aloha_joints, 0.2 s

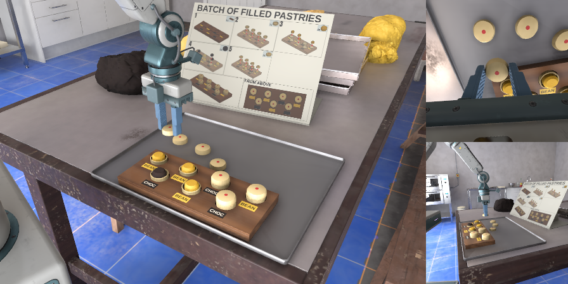R joints -26 30 -15 115 13 36 -8, 502 111 74, 0 0 -100, 20 -98 0, 36. Torso joints 456. Base. Camera 107 -513 477, 55 65 -52, 76 -65 0
[-0.459, 0.527, -0.261, 2.003, 0.219, 0.635, -0.144, 0.33, 0.456, 0.000, 0.000, 0.000]

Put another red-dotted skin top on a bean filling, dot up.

[-0.438, 0.459, -0.262, 2.143, 0.212, 0.565, -0.177, 0.32, 0.456, 0.000, 0.000, 0.000]
